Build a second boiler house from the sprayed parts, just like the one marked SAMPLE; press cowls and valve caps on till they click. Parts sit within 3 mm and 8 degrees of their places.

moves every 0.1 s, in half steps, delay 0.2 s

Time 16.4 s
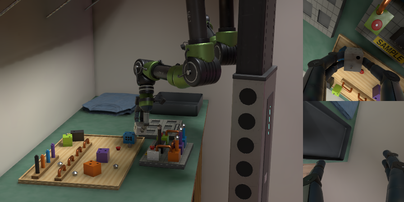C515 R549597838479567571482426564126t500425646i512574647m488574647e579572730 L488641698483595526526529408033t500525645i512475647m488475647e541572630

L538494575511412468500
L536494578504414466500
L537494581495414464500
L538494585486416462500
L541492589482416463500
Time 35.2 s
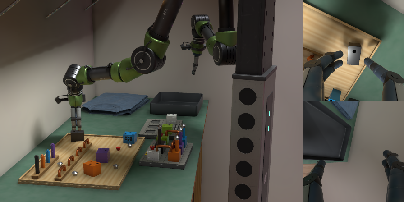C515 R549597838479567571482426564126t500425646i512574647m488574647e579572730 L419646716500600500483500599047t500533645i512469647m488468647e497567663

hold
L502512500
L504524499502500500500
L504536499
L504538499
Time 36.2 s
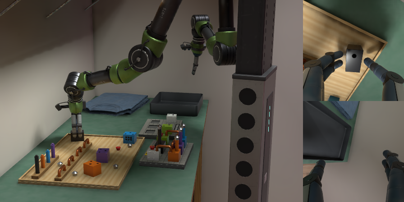C515 R549597838479567571482426564126t500425646i512574647m488574647e579572730 L419654717500600500483500599047t500533645i512469647m488468647e494565664

hold
L502498500
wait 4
L502498500
hold
hold
L502498500t500496501i500505500m500505500
hold
Lt500495500i500505500m500505500
Lt500494500i500505500m500505500
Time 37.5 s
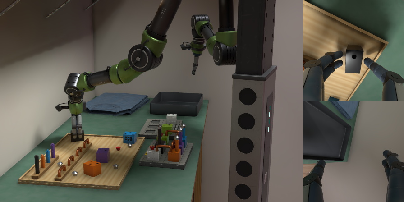C515 R549597838479567571482426564126t500425646i512574647m488574647e579572730 L419654717500600500483500599047t500533645i512469647m488468647e494565664

Lt500494500i500505500m500505500
Lt500495500i500505500m500505500
Li500505500m500505500
Lt500496499i500503499m500503499
Lt500490497i500507498m500507498
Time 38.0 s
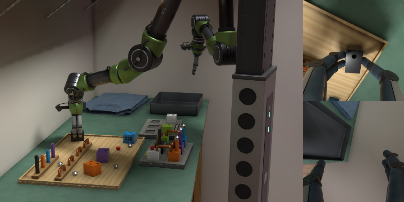C515 R549597838479567571482426564126t500425646i512574647m488574647e579572730 L419654717500600500483500599032t500525646i512476647m488476647e494565664

Lt500484494i500510496m500510496
L502490500t500484494i500511496m500511496
L504476501500502500500t500484494i500512496m500512496
L520458505500510500500t500485495i500513496m500513496
L543444514500522500500
L574442525500540500500
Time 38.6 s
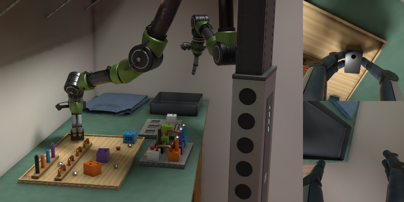C515 R549597838479567571482426564126t500425646i512574647m488574647e579572730 L419653717500600500483500599029t500522645i512477646m488477646e494566664

L604448538498556500500
L631462545498570500500
L645476552498580500500
L652484554500584498500
L654488556500586498500
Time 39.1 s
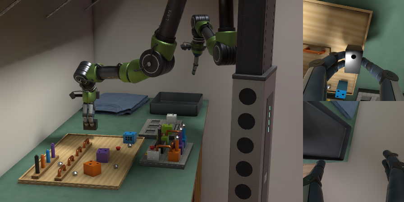C515 R549597838479567571482426564126t500425646i512574647m488574647e579572730 L436643723499600500515501599029t500522645i512477646m488477646e504569661

L656488555500588498500
L658488555500588498500
L656486555500588498500
L656488555500586498500
L656488555501586498500
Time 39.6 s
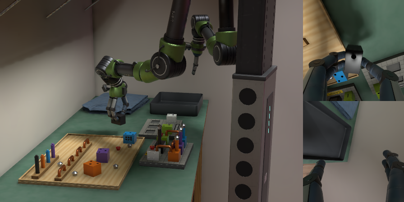C515 R549597838479567571482426564126t500425646i512574647m488574647e579572730 L465641734499600499566502575029t500522645i512477646m488477646e514572661

L657488557500586498500
L657492557500588498500
L657498557500588498500
L650516553501582498500
L633540545501572498500
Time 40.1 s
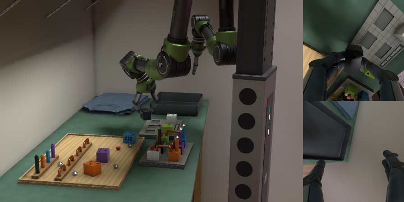C515 R549597838479567571482426564126t500425646i512574647m488574647e579572730 L495639745498600499596502527029t500522645i512477646m488477646e519572664

L601556534501556498500
L565560521500536498500
L533548510
L515530502
hold
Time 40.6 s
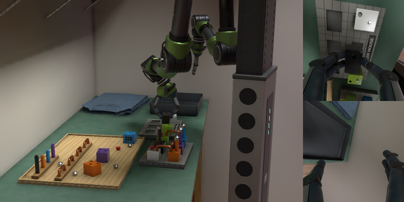C515 R549597839479567571482426564126t500425646i512574647m488574647e579572730 L516647753499600500599501486029t500522645i512477646m488477646e522570674

hold
hold
hold
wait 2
L500500498
L499500496
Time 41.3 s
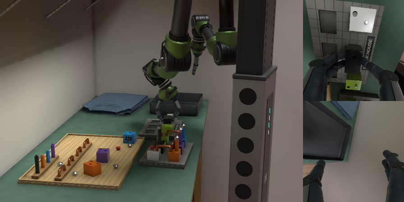C515 R549597839479567571482426564126t500425646i512574647m488574647e579572730 L517650753499600500599501484029t500522645i512477646m488477646e522569676

hold
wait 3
L503500497500502502500
L505504497
L505508497
L503510495t500486496
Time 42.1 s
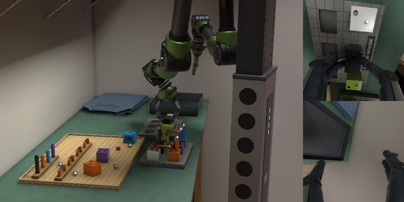C515 R549597838479567571482426564126t500425646i512574647m488574647e579572730 L517650753499600500599501484029t500522645i512477646m488477646e522569676

L503512495
L501510498
L501510498
L501508498
L501506498
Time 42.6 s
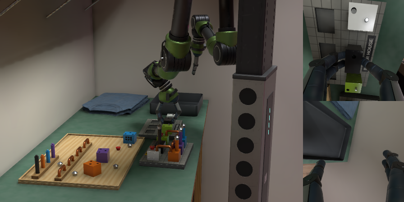C515 R549597838479567571482426564126t500425646i512574647m488574647e579572730 L518652753498600500599502484029t500523645i512477646m488477646e522569676

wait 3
Lt500489497i500510497m500510497
Lt500496499i500503499m500503499
Lt500501500i500499500m500499500
Lt500502500i500498500m500498500
Lt500503500i500497500m500497500
Lt500504500i500496500m500496500
Li500497500m500497500
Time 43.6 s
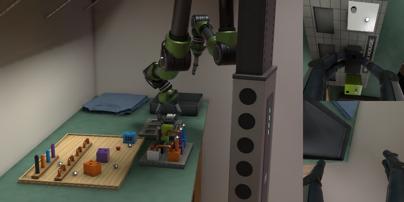C515 R549597838479567571482426564126t500425646i512574647m488574647e579572730 L518653753498600500599502484033t500525645i512475647m488475647e522569677

Lt500503500
L501496498
L501482498
L499462494500502500500
L489438480500508500500
L473420457502516501500
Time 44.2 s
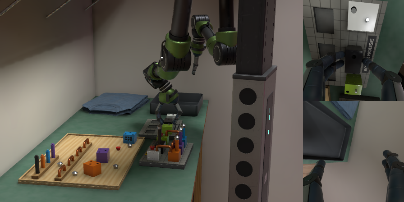C515 R549597839479567571482426564126t500425646i512574647m488574647e579572730 L518653753498600500599502484040t500529645i512472647m488472647e522569677

L448424418514526507500
L425436383524536514500t500504500i500496500m500496500
L409458352534544527500t500511500i500489500m500489500
L399474338536552536500t500511500
L399486336531562542500
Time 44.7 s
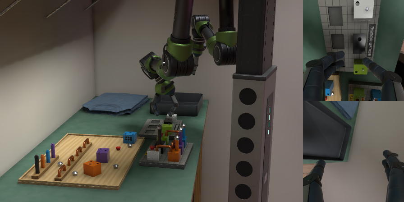C515 R549597839479567571482426564126t500425646i512574647m488574647e579572730 L511640744496600506596505472042t500530645i512471647m488471647e524572664

L402490341520570547500
L406492350505576546500
L410492358492578543500
L411492361476580537500
L409492362466580527500
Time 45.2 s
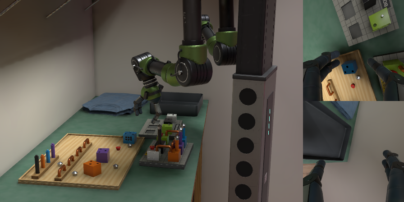C515 R549597838479567571482426564126t500425646i512574647m488574647e579572730 L491637715479593531573535442062t500540645i512461647m488461647e536573636

L405492359454578514500
L399494352447572501500
L393498347445564485500
L393504346446554472500
L400524356456546472500
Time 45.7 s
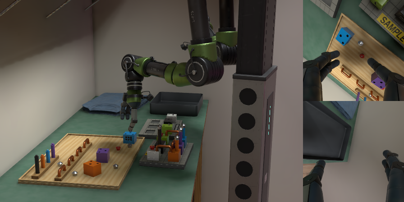C515 R549597838479567571482426564126t500425646i512574647m488574647e579572730 L473635688480595524527529408063t500541645i512461647m488461647e544572634

L412546372469540477500
L439560406482530484500
L464560439490520492500
L483544467
hold
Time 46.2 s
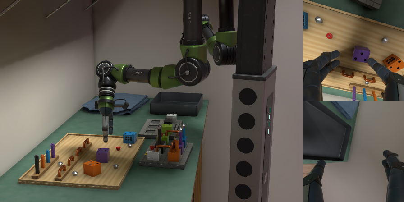C515 R549597838479567571482426564126t500425646i512574647m488574647e579572730 L455641662499600503498503400063t500541645i512461647m488461647e534574644

hold
hold
hold
hold
L500514500
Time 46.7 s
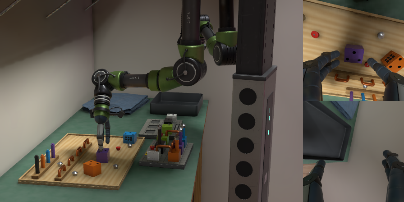C515 R549597838479567571482426564126t500425646i512574647m488574647e579572730 L453646658500600500494500400063t500541645i512461647m488461647e533574645

L502526500498502500500
L500536500
L502538500
L502534500
L502528500
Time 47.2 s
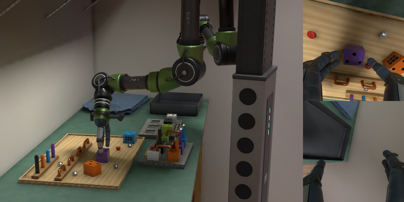C515 R549597838479567571482426564126t500425646i512574647m488574647e579572730 L452650658500600500493500400063t500541645i512461647m488461647e532574646

hold
L502508500
hold
hold
hold
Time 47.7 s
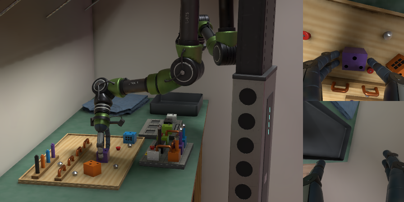C515 R549597838479567571482426564126t500425646i512574647m488574647e579572730 L452654659500600499493499400063t500541645i512461647m488461647e531574646

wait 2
Lt500495500i500503500m500503500
Lt500497500
Lt500495500i500505500m500505500
Lt500495500i500505500m500505500
Lt500495500i500505500m500505500
Lt500495500i500505500m500505500
Lt500495500i500505500m500505500
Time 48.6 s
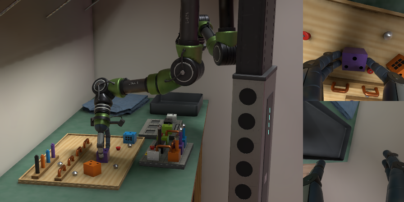C515 R549597838479567571482426564126t500425646i512574647m488574647e579572730 L453654659500600499493499400052t500535645i512466647m488466647e531574646

Lt500500501i500501500m500501500
Lt500495499i500504499m500504499
Lt500488497i500508498m500508498
Lt500483495i500512497m500512497
L504496499
L504482499500498500500i500513497m500513497
L505466505500494502500
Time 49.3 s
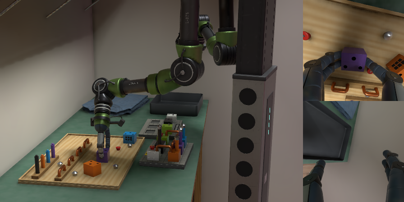C515 R549597838479567571482426564126t500425646i512574647m488574647e579572730 L453655659500600499493499400045t500531645i512469646m488469646e531574646

L511442520502482501500
L522428538503468505500
L534428560514452513500
L544442577522442523500
L551462586532434529500
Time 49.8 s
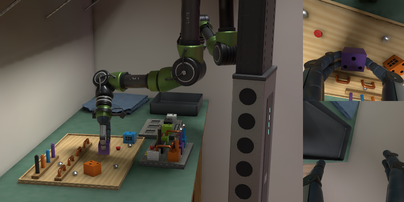C515 R549597838479567571482426564126t500425646i512574647m488574647e579572730 L454646662498600500503501400045t500531645i512469646m488469646e532574645

L553478588536428528500
L550488584540424521500
L547494581541422514500
L544496577540420504500
L542496576536418497500
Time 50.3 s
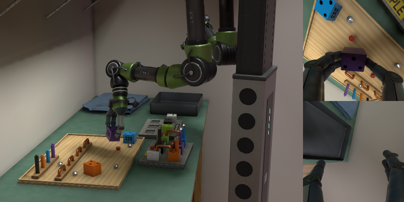C515 R549597838479567571482426564126t500425646i512574647m488574647e579572730 L463640679477596515544524414045t500531645i512469646m488469646e540573640

L539496575532416488500
L538496575528416481500
L538496577522416474500
L539494579514418467500
L540494585507420461500
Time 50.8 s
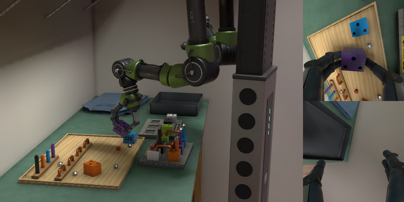C515 R549597838479567571482426564126t500425646i512574647m488574647e579572730 L470639694470593521582536456045t500531645i512469646m488469646e541573638

L541494589499422457500
L545494596493422454500
L546494602487422458500
L549492605487418464500
L552492607489416472500
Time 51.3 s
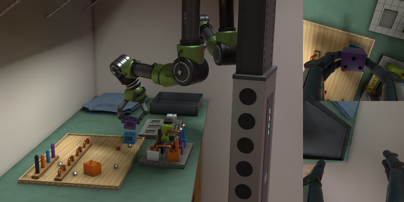C515 R549597838479567571482426564126t500425646i512574647m488574647e579572730 L478638710485598509599514506045t500531645i512469646m488469646e533574644

L554492606493412481500
L553494604497410488500
L553494602501410496500
L552496600503410497500
L552504600504408499500
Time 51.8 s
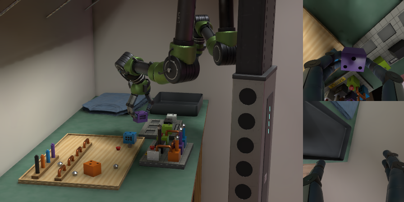C515 R549597838479567571482426564126t500425646i512574647m488574647e579572730 L488637730498600498581503558045t500531645i512469646m488469646e525574652

L550514599504410499500
L546538593504416501500
L542558584504426501500
L532568562504444501500
L520564538504464501500
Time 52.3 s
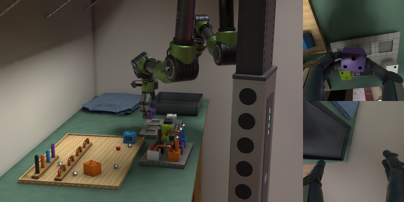C515 R549597838479567571482426564126t500425646i512574647m488574647e579572730 L497640749500600497536503593045t500531645i512469646m488469646e525574655

L511544518
L503526505502492501500
hold
hold
hold
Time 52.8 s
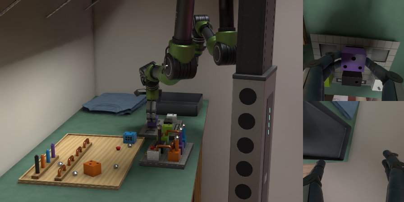C515 R549597838479567571482426564126t500425646i512574647m488574647e579572730 L500650756500600498516502599045t500531645i512469646m488469646e525573660

hold
L502500501
L504504501
L504506501
L502510500
L502512500
L501512498
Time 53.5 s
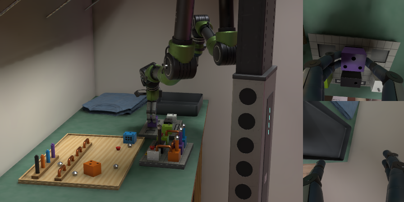C515 R549597838479567571482426564126t500425646i512574647m488574647e579572730 L500651756500600499516501599045t500531645i512469646m488469646e525573660

L501510498
L501510498
hold
hold
hold
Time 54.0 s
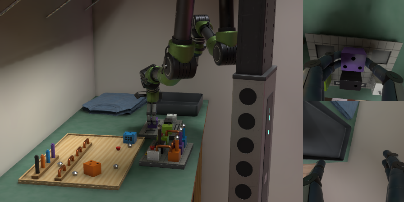C515 R549597838479567571482426564126t500425646i512574647m488574647e579572730 L500653756500600499516501599045t500530645i512469646m488469646e525573661

hold
Lt500493499i500507499m500507499
Lt500499500i500501500m500501500
Lt500502500i500499500m500499500
Lt500503500i500497500m500497500
Lt500504500i500496500m500496500
hold
Lt500503500i500498500m500498500
Lt500503500
L501488498
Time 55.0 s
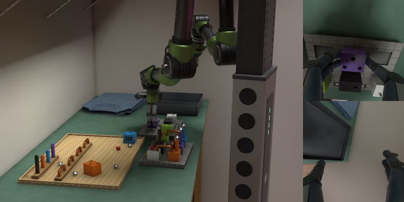C515 R549597838479567571482426564126t500425646i512574647m488574647e579572730 L500654756500600499516501599052t500534645i512465647m488465647e524573661

L501472498t500502501
L497448488
L490426476
L474422447500502500500
L456436414500504500500
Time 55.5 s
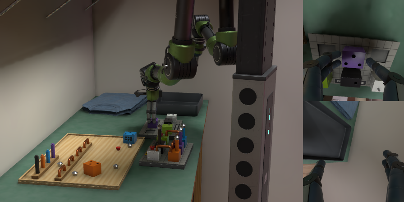C515 R549597839479567571482426564126t500425646i512574647m488574647e579572730 L500649756500600499516501599057t500538646i512464647m488464647e525573660

L442460385t500498500i500502500m500502500
L434480368500504500500t500493499i500505500m500505500
L430490363500504500500t500497500i500502500m500502500
L428496361500506500500t500499500
L431504365t500502500i500499500m500499500
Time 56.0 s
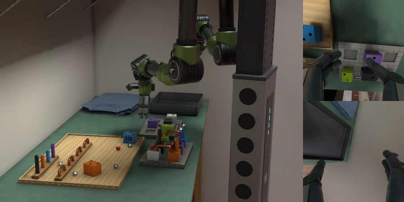C515 R549597838479567571482426564126t500425646i512574647m488574647e579572730 L492640741500600499518501598054t500536646i512465647m488465647e529574648

L434516370500504500500
L446530392500504500500
L462542423
L478540454
L490528476
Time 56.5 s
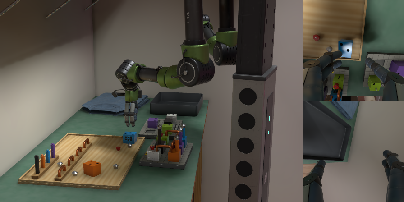C515 R549597838479567571482426564126t500425646i512574647m488574647e579572730 L479641715500600500521500598053t500535645i512466647m488466647e537573639

L496514491
hold
hold
hold
L501512496
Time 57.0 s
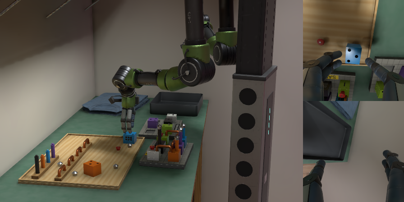C515 R549597838479567571482426564126t500425646i512574647m488574647e579572730 L476646710500600500522500598053t500536645i512466647m488466647e538573640

L501526496
L503536495
L501538496500500502500
L501534498
L501526498
hold
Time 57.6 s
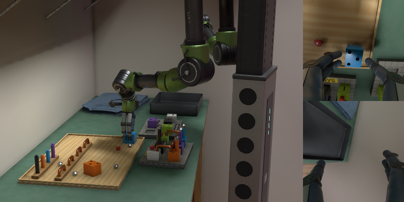C515 R549597838479567571482426564126t500425646i512574647m488574647e579572730 L476651709500600500521500598053t500536645i512466647m488466647e537573640

hold
hold
hold
Lt500496500i500504500m500504500
Lt500495500i500505500m500505500
Lt500495500i500505500m500505500
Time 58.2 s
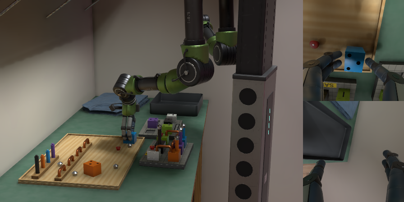C515 R549597838479567571482426564126t500425646i512574647m488574647e579572730 L476654709500600500521500598053t500536645i512466647m488466647e537574641

Lt500495500i500505500m500505500
Lt500495500i500505500m500505500
Lt500495500i500505500m500505500
Lt500495500i500505500m500505500
L500500500t500497499i500502499m500502499
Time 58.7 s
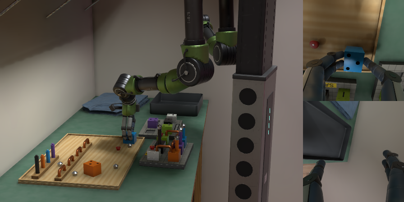C515 R549597838479567571482426564126t500425646i512574647m488574647e579572730 L476654709499600500521500598040t500529645i512472647m488472647e537574641

Lt500492497i500506498m500506498
Lt500486496i500511497m500511497
L502498500t500485495i500512497m500512497
L502484500500504500500i500512497m500512497
L502470500500508500500i500512497m500512497
L505460503500522500500t500486496
L508458506500538500500
L511468512500558500500
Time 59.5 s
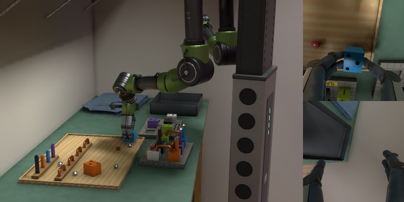C515 R549597838479567571482426564126t500425646i512574647m488574647e579572730 L476652709500600500524500597035t500526645i512474646m488474646e537574641

L512480515500572500500
L515492517500582500500
L515496517500586500500
L515496517500588500500
L517496516500590502500
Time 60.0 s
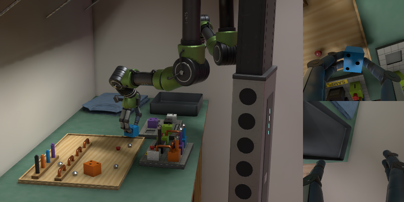C515 R549597838479567571482426564126t500425646i512574647m488574647e579572730 L478647712499600500561501579035t500526645i512474646m488474646e533574643

L517496516503590503500
L517496518503588505500
L519496518506588509500
L519496518507586513500
L518496516508586516500
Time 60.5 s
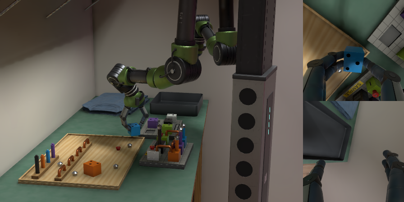C515 R549597838479567571482426564126t500425646i512574647m488574647e579572730 L480647715497600502593502537035t500526645i512474646m488474646e527574649

L518496516511586518500
L518496514511586520500
L518496514510584522500
L516496515508584525500
L516496515506584525500
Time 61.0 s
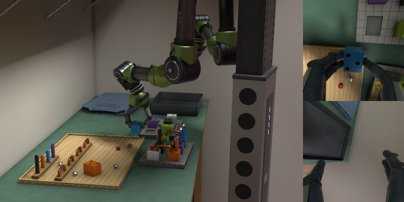C515 R549597838479567571482426564126t500425646i512574647m488574647e579572730 L483647719489599513596514475035t500526645i512474646m488474646e526574651

L516496513504586524500
L516496513502586522500
L516496515497586521500
L514496515495586520500
L514494515490586517500
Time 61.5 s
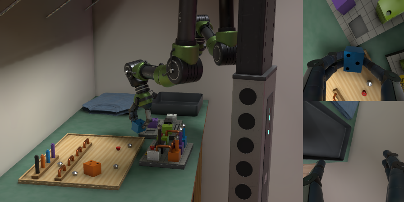C515 R549597838479567571482426564126t500425646i512574647m488574647e579572730 L486646722485596524564529429035t500526645i512474646m488474646e528574649

L514494515485586516500
L515494517481586513500
L515496517478586510500
L515496517475584508500
L515496519475584506500
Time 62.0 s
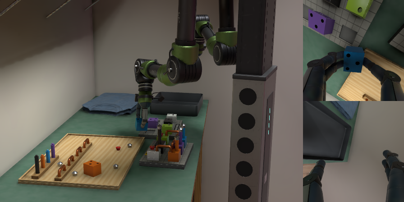C515 R549597838479567571482426564126t500425646i512574647m488574647e579572730 L488645725488596526517527405035t500526645i512474646m488474646e528574650

L515496519474584504500
L515494519474584502500
L515494519476586502500
L515496517478586502500
L515496519482588501500
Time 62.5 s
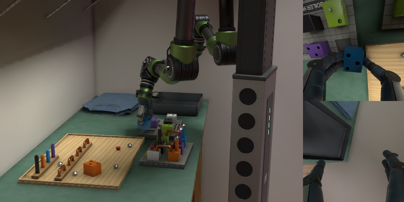C515 R549597838479567571482426564126t500425646i512574647m488574647e579572730 L491645729496599514461511409035t500526645i512474646m488474646e526573656

L515496519485588500500
L517496516490588501500
L517496516494588500500
L516496515496588501500
L515498517498588500500
